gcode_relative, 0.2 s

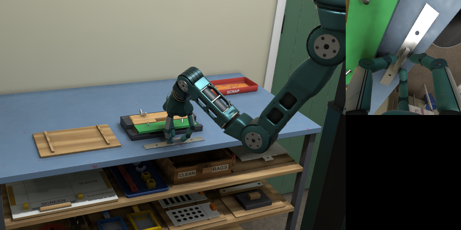R 301 -387 30, 0 0 -100, -1 100 0, 32, tips 0 -24 153, 21 12 152, -21 12 153. Base. Camera 921 876 772, -39 -82 -43, -91 40 7

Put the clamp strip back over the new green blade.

G91 G1 X-0.1 Y-0.3 Z-6.2 A0.1 B0.1 C0.0 S13.3
M100 (thumb) 0.0 9.0 0.0
M100 (index) -7.7 -4.4 0.0
M100 (middle) 8.1 -4.9 0.0
